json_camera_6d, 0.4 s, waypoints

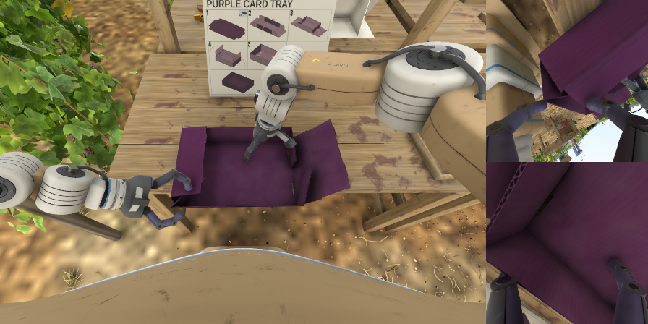R 64 -63 672, -2 28 96, -71 67 -21, 126, tips 0 -76 146, 0 74 146. L -142 98 525, 70 22 68, 31 -95 -2, 55, tips 0 36 135, 0 -36 136. Base. Head 0 60. Camera 579, 0 -50 -87
{"right": {"position": [0.064, -0.063, 0.672], "rotation": [0.703, 0.687, -0.186, -0.711, 0.671, -0.208], "gripper": 0.126, "thumb": [0.000, -0.076, 0.146], "index": [0.000, 0.074, 0.146]}, "left": {"position": [-0.142, 0.098, 0.525], "rotation": [-0.638, -0.221, 0.737, 0.309, -0.951, -0.018], "gripper": 0.055, "thumb": [0.000, 0.036, 0.135], "index": [0.000, -0.036, 0.136]}, "base": [0.000, 0.000, 0.000], "head": [-0.001, 1.049]}

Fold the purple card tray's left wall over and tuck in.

{"right": {"position": [0.065, -0.057, 0.680], "rotation": [0.694, 0.696, -0.188, -0.720, 0.674, -0.165], "gripper": 0.117, "thumb": [0.000, -0.074, 0.146], "index": [0.000, 0.070, 0.149]}, "left": {"position": [-0.146, 0.077, 0.541], "rotation": [-0.648, -0.221, 0.729, 0.415, -0.905, 0.095], "gripper": 0.056, "thumb": [0.000, 0.037, 0.136], "index": [0.000, -0.036, 0.136]}, "base": [0.000, 0.000, 0.000], "head": [-0.001, 1.049]}
